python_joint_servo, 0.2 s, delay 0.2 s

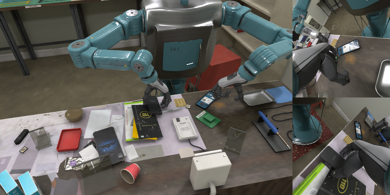R joints 95 55 -78 119 93 -77 -31, 463 -194 26, 4 -30 -95, -4 95 -30, 64, tips 15 8 124, 21 86 125, 4 87 125. L joints 96 34 -73 94 105 -82 -58, 524 101 51, 9 9 -99, 42 90 12, 35, tips 15 -12 112, 15 -82 113, 6 -43 74. Torso joints 127. Base. Camera 1172 -288 646, -77 7 -63, 13 99 -5
right.servo_j([1.663, 0.955, -1.362, 2.077, 1.622, -1.346, -0.533])
right.gripper.move(0.064)
right.move_thumb(0.015, 0.008, 0.124)
right.move_index(0.021, 0.086, 0.125)
right.move_middle(0.004, 0.087, 0.125)
left.servo_j([1.674, 0.596, -1.280, 1.640, 1.824, -1.431, -1.015])
left.gripper.move(0.035)
left.move_thumb(0.015, -0.012, 0.112)
left.move_index(0.015, -0.082, 0.113)
left.move_middle(0.006, -0.043, 0.074)
torso.move(0.127)
base.move(0.000, 0.000, 0.000)

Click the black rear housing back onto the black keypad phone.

right.servo_j([1.663, 0.955, -1.362, 2.076, 1.621, -1.347, -0.532])
right.move_thumb(0.015, 0.007, 0.124)
right.move_index(0.021, 0.086, 0.126)
left.servo_j([1.665, 0.701, -1.268, 1.666, 1.802, -1.292, -0.834])
left.move_index(0.015, -0.083, 0.113)
